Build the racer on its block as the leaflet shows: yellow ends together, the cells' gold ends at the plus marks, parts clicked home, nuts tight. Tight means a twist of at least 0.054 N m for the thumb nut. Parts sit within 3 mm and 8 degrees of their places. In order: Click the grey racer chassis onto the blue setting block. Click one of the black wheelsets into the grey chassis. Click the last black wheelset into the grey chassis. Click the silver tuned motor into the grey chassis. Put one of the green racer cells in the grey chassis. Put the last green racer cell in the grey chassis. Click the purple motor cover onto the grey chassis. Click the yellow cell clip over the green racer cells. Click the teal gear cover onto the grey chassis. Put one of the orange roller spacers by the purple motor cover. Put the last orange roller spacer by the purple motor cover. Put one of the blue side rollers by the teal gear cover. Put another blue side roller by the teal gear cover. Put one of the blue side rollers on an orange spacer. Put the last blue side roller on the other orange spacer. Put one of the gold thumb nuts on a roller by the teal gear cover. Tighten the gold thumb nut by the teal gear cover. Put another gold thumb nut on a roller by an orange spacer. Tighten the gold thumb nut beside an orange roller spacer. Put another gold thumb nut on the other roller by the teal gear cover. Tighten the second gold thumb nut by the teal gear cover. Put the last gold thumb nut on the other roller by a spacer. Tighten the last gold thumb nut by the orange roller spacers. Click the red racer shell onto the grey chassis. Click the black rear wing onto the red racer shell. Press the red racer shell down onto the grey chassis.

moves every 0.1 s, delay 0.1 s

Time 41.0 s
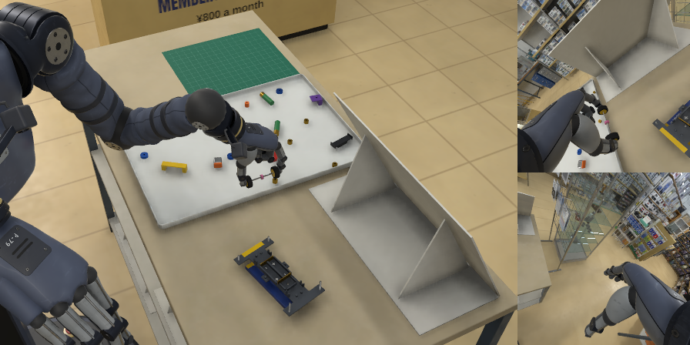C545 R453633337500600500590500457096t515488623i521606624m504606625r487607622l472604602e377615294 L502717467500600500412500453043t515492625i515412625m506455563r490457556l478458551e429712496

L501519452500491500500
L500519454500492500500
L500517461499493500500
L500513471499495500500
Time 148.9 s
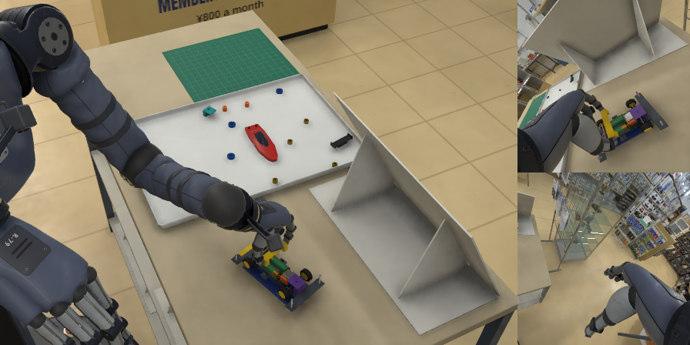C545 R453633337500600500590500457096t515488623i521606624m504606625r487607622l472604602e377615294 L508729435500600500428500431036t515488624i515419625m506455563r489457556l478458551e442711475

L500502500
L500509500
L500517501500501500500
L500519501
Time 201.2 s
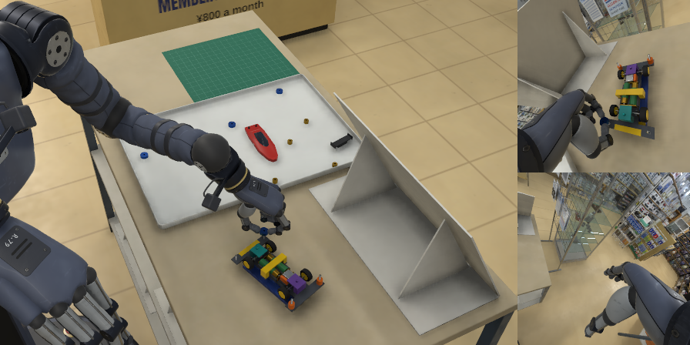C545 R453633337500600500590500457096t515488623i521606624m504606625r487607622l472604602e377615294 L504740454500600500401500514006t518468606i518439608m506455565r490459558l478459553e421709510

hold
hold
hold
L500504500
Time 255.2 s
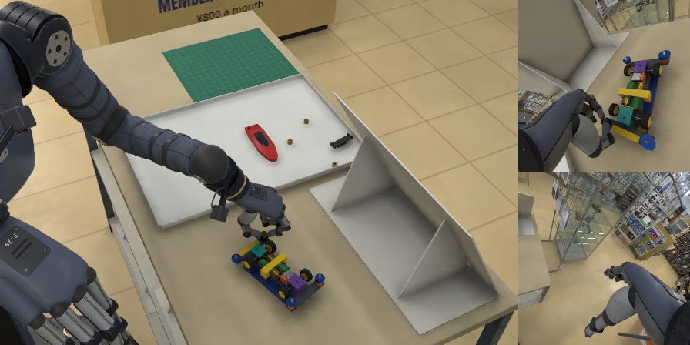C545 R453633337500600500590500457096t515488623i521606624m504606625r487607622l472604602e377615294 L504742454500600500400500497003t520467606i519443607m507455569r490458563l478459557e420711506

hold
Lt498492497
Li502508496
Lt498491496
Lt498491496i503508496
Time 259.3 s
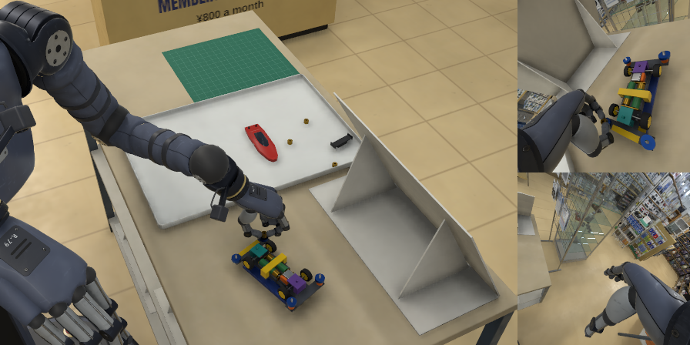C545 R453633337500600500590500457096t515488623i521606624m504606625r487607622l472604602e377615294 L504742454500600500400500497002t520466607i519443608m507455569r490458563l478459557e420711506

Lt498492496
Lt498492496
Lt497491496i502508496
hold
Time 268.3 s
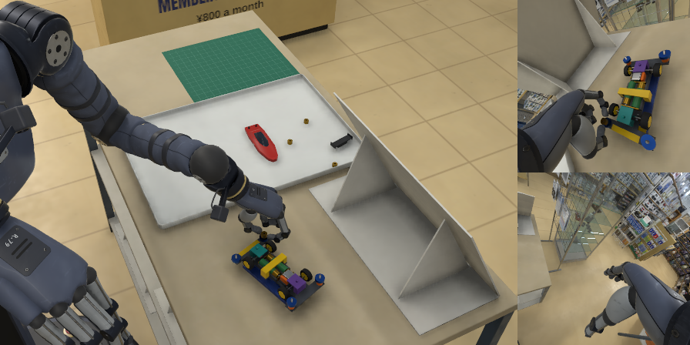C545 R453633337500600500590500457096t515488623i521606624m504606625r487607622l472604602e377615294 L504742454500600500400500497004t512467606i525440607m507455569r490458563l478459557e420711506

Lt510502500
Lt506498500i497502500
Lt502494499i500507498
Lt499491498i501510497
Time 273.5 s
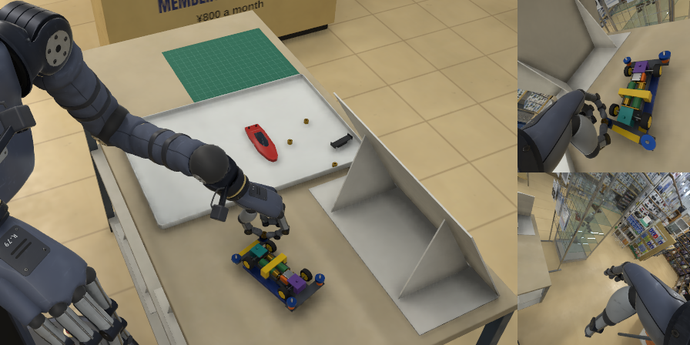C545 R453633337500600500590500457096t515488623i521606624m504606625r487607622l472604602e377615294 L504742454500600500400500497000t514465607i525445608m507455569r490458563l478459557e420711506

Lt497499500i501501500
Lt497501500i503498500
Lt497501499i503497500
Lt500502499i500496500
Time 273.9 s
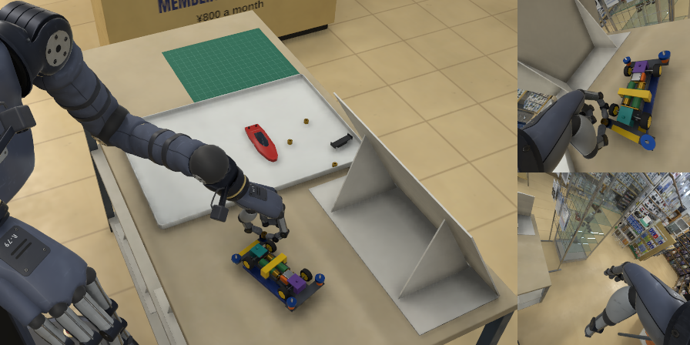C545 R453633337500600500590500457096t515488623i521606624m504606625r487607622l472604602e377615294 L504742454500600500400500497001t510466607i527444608m507455569r490458563l478459557e420711506

Lt505502499i496496500
Lt509503500i491496500
Lt510502500
Lt506499500i495501500
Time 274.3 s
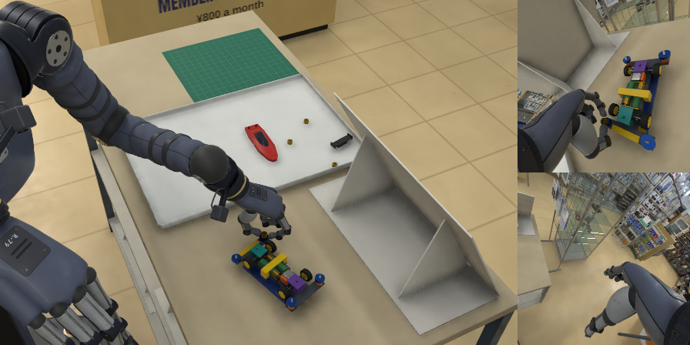C545 R453633337500600500590500457096t515488623i521606624m504606625r487607622l472604602e377615294 L504742454500600500400500497007t518469606i520439608m507455569r490458563l478459557e420711506

Lt502495499i499506498
Lt500491498i501510497
Lt498491497i502510496
Li501508497
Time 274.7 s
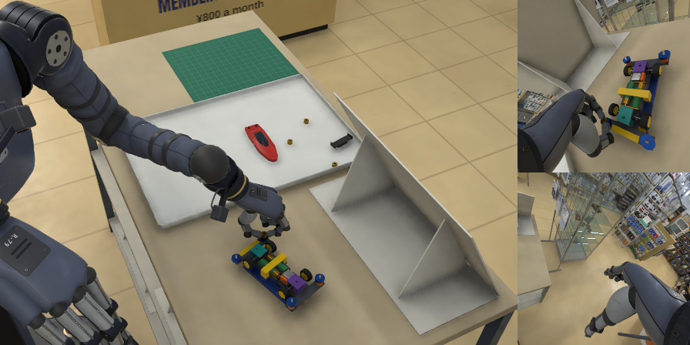C545 R453633337500600500590500457096t515488623i521606624m504606625r487607622l472604602e377615294 L504742454500600500400500497002t520466607i519443607m507455569r490458563l478459557e420711506

hold
Lt498492496i502508496
Lt498491496
Lt497491496i503508496
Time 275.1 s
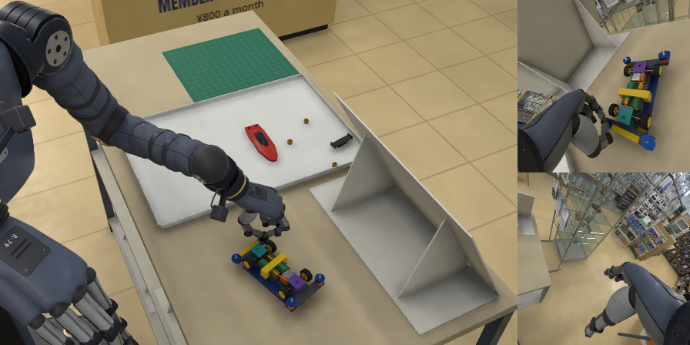C545 R453633337500600500590500457096t515488623i521606624m504606625r487607622l472604602e377615294 L504742454500600500400500497001t518466607i520443608m507455569r490458563l478459557e420711506

Lt497490496
Li501509496
hold
Lt497498500i502502500
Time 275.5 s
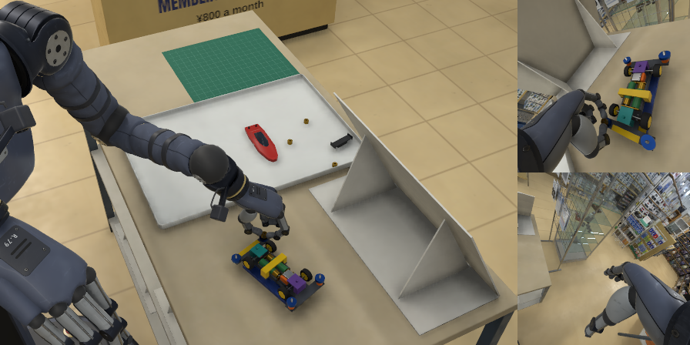C545 R453633337500600500590500457096t515488623i521606624m504606625r487607622l472604602e377615294 L504742454500600500400500497000t513465607i524444608m507455569r490458563l478459557e420711506

Lt497500499i503500499
Lt496501499i504497499
Lt499502499i502496499
Lt503502500i497496501
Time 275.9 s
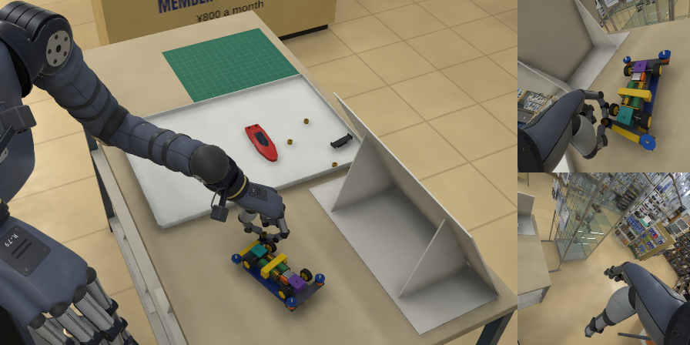C545 R453633337500600500590500457096t515488623i521606624m504606625r487607622l472604602e377615294 L504742454500600500400500497002t509466606i528442607m507455569r490458563l478459557e420711506

Lt508503500i493496501
Lt510502500i491497500
Lt508500500i494500500
Lt504497499i498504499
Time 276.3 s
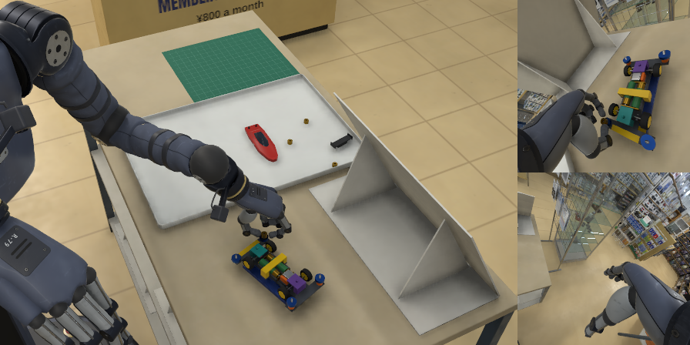C545 R453633337500600500590500457096t515488623i521606624m504606625r487607622l472604602e377615294 L504742454500600500400500497006t519468606i519439607m507455569r490458563l478459557e420711506

Lt501493498i501509498
Lt500491497i502511497
Lt498492497i501508497
Lt498492497
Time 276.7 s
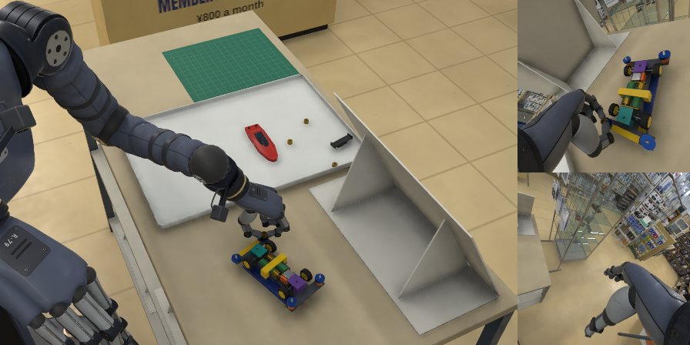C545 R453633337500600500590500457096t515488623i521606624m504606625r487607622l472604602e377615294 L504742454500600500400500497002t520467607i519444608m507455569r490458563l478459557e420711506

Lt498492497
Lt498491497i502508496
Lt497491496
Li502508496
Lt498490496i502509496
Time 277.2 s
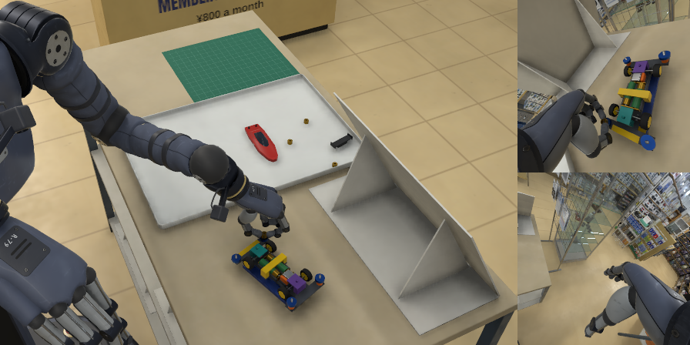C545 R453633337500600500590500457096t515488623i521606624m504606625r487607622l472604602e377615294 L504742454500600500400500497001t517466607i521444608m507455569r490458563l478459557e420711506

hold
Lt499490496
Lt497499499i501500499
Lt496501499i502497499
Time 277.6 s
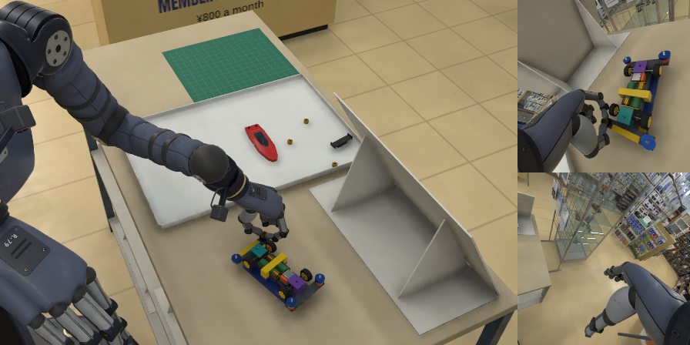C545 R453633337500600500590500457096t515488623i521606624m504606625r487607622l472604602e377615294 L504742454500600500400500497000t512465607i526446608m507455569r490458563l478459557e420711506

Li502496500
Lt501502500i499495500
Lt507503500i495496500
Lt510503500i491497500
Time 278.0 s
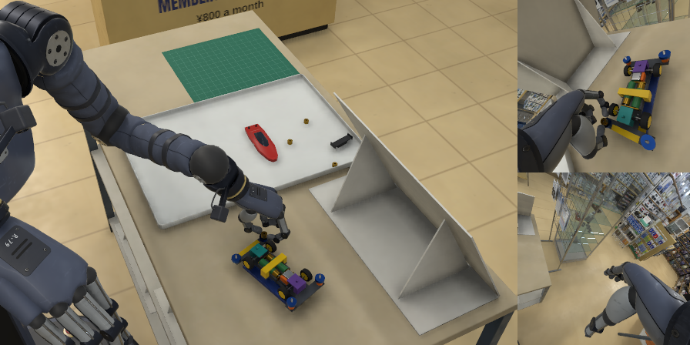C545 R453633337500600500590500457096t515488623i521606624m504606625r487607622l472604602e377615294 L504742454500600500400500497003t510466606i527441607m507455569r490458563l478459557e420711506

Lt509502500
Lt505498500i496502500
Lt502494498i500507498
Lt500491497i501510497
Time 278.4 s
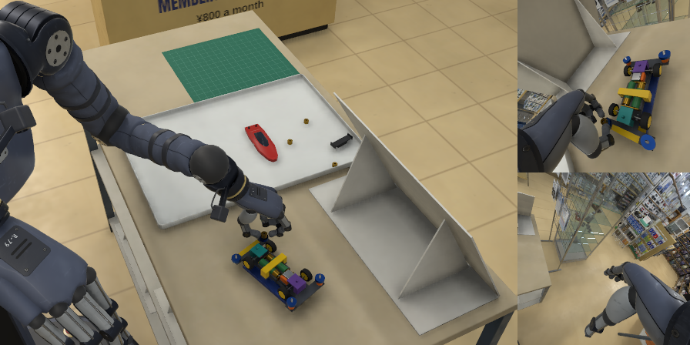C545 R453633337500600500590500457096t515488623i521606624m504606625r487607622l472604602e377615294 L504742454500600500400500497005t520468606i518440607m507455569r490458563l478459557e420711506

Lt498491497i501509497
hold
Lt498492497
Lt498492496i502508496
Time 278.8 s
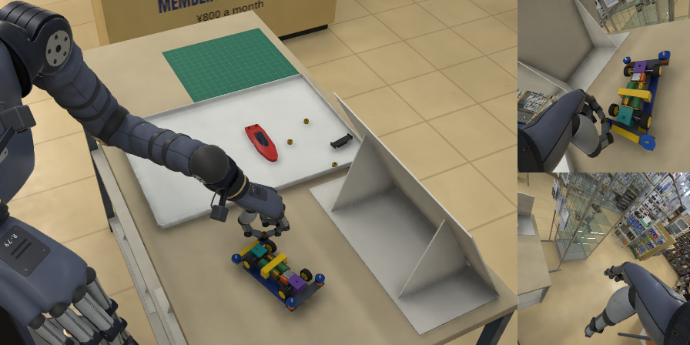C545 R453633337500600500590500457096t515488623i521606624m504606625r487607622l472604602e377615294 L504742454500600500400500497002t519466607i518443608m507455569r490458563l478459557e420711506

Lt497491496
Li503508496
Lt497490496
Li501509496
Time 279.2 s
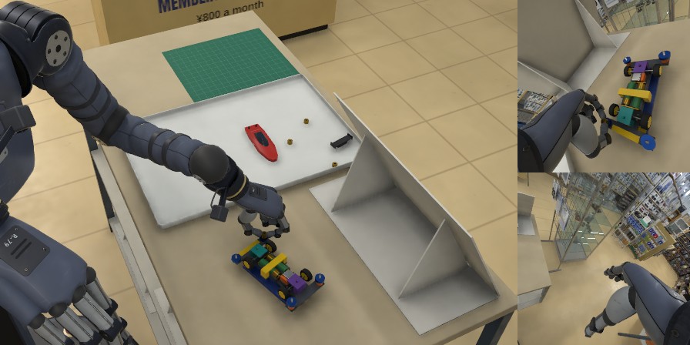C545 R453633337500600500590500457096t515488623i521606624m504606625r487607622l472604602e377615294 L504742454500600500400500497001t515466607i522444608m507455569r490458563l478459557e420711506

Lt499490496i500509496
Lt497498499i503502499
Lt497500499i504499499
Lt497501500i503497500
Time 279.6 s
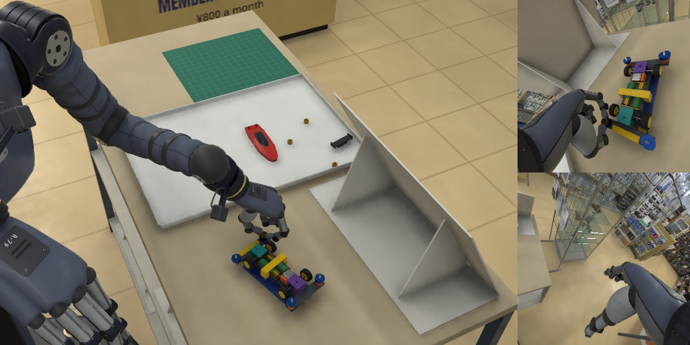C545 R453633337500600500590500457096t515488623i521606624m504606625r487607622l472604602e377615294 L504742454500600500400500497000t511465607i526445607m507455569r490458563l478459557e420711506

Lt500502500i501496500
Lt504503500i496496500
Lt509503500i492496500
Lt510502499i491498500
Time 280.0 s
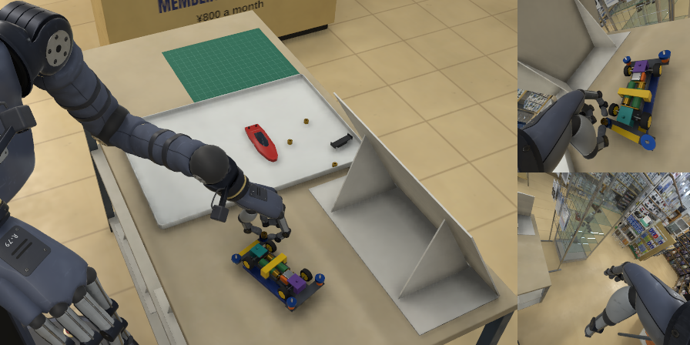C545 R453633337500600500590500457096t515488623i521606624m504606625r487607622l472604602e377615294 L504742454500600500400500497004t512467607i525440607m507455569r490458563l478459557e420711506

Lt507500499i495500500
Lt503496499i499505499
Lt500492498i501509497
Lt499490498i501510497
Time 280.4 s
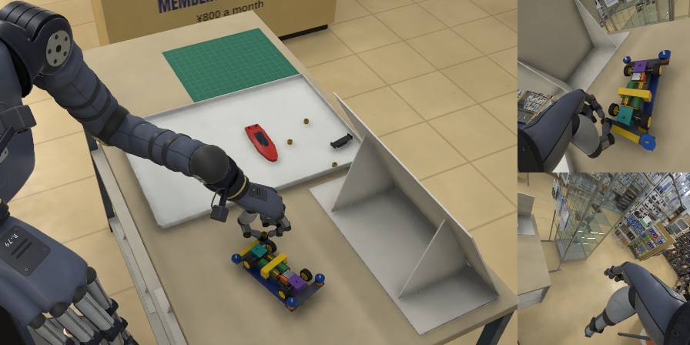C545 R453633337500600500590500457096t515488623i521606624m504606625r487607622l472604602e377615294 L504742454500600500400500497002t520467606i519443607m507455569r490458563l478459557e420711506

Lt498492497
hold
Lt498492496i502508496
Lt497492496
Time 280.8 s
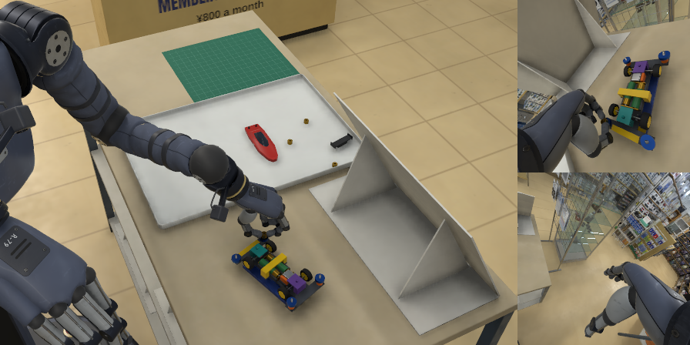C545 R453633337500600500590500457096t515488623i521606624m504606625r487607622l472604602e377615294 L504742454500600500400500497002t519466607i519443608m507455569r490458563l478459557e420711506

Lt497491496i503508496
Li502509496
Lt498490497
Li500509496
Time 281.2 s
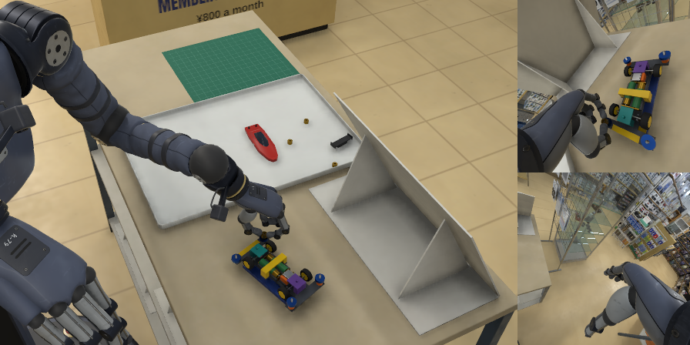C545 R453633337500600500590500457096t515488623i521606624m504606625r487607622l472604602e377615294 L504742454500600500400500497001t515466607i523444608m507455569r490458563l478459557e420711506

hold
Lt497500499i503500499
Lt497501499i503497499
Lt498502500i502496500
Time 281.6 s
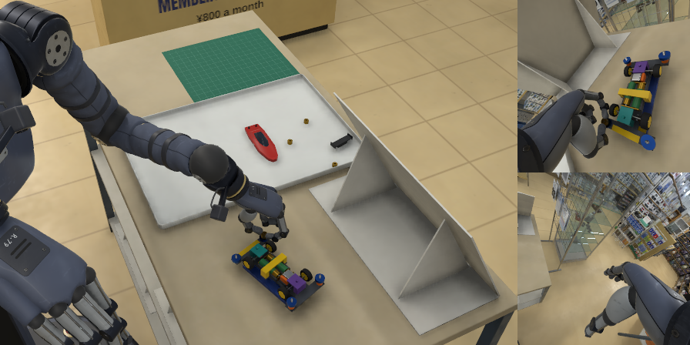C545 R453633337500600500590500457096t515488623i521606624m504606625r487607622l472604602e377615294 L504742454500600500400500497000t511465607i526445607m507455569r490458563l478459557e420711506

Lt502502500i498496500
Lt507503500i493496500
Lt510503500i491497500
Lt509501500i494499500
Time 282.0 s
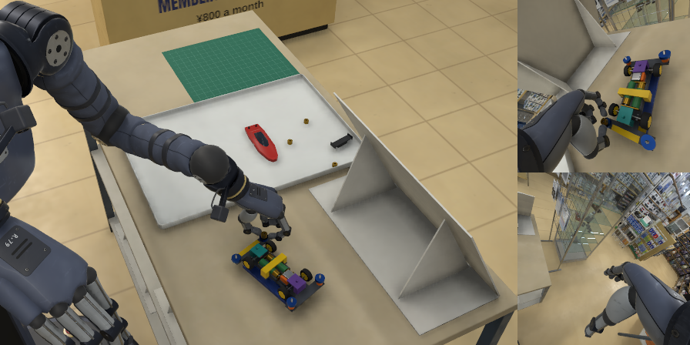C545 R453633337500600500590500457096t515488623i521606624m504606625r487607622l472604602e377615294 L504742454500600500400500497006t516468606i521439607m507455569r490458563l478459557e420711506

Lt505498499i497503499
Lt501494498i500508498
Lt499490497i501510497
Lt498491497i502509497
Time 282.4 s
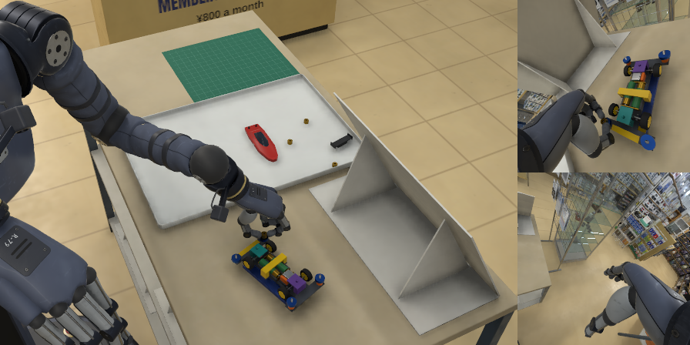C545 R453633337500600500590500457096t515488623i521606624m504606625r487607622l472604602e377615294 L504742454500600500400500497002t520467606i519443607m507455569r490458563l478459557e420711506

hold
Lt498492497
hold
Lt498491496
Lt498491496i502509496
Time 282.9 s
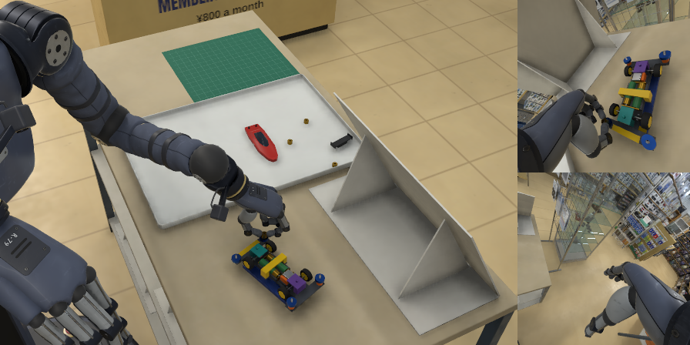C545 R453633337500600500591500457096t515488623i521606624m504606625r487607622l472604602e377615294 L504742454500600500400500497002t517466607i520443608m507455569r490458563l478459557e420711506

Lt498490496
hold
hold
Lt498499500i502501500
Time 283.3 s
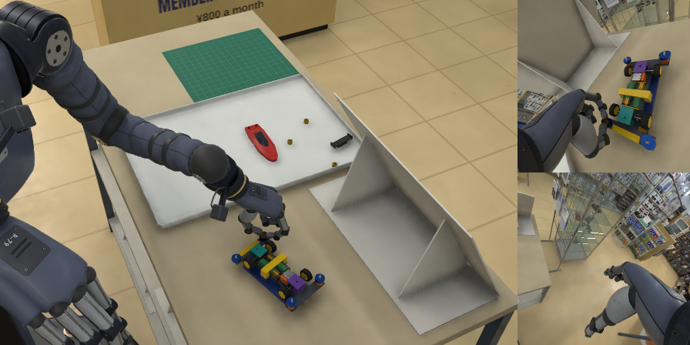C545 R453633337500600500590500457096t515488623i521606624m504606625r487607622l472604602e377615294 L504742454500600500400500497000t512465607i524445608m507455569r490458563l478459557e420711506

Lt497501500i503498500
Lt497502500i504497500
Lt501502499i501496499
Lt506502499i496496499
